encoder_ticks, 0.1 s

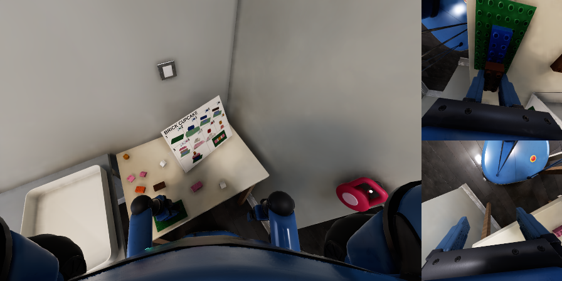R joints 4 -35 142 0 -107 -4, 216 -224 169, 0 0 -100, 0 100 0, 94. L joints 7 -28 120 19 -86 -74, 291 169 79, 14 -31 -94, 91 40 0, 31. Torso joints 729. Base. Camera 103 -4 904, 58 -3 -82, -6 -100 0
2090,1648,3665,2048,831,2006,94,2129,1731,3413,2263,1065,1212,31,729,0,0,2048

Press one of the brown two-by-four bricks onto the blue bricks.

2090,1648,3665,2048,830,2006,94,2131,1732,3409,2263,1067,1210,0,729,0,0,2048
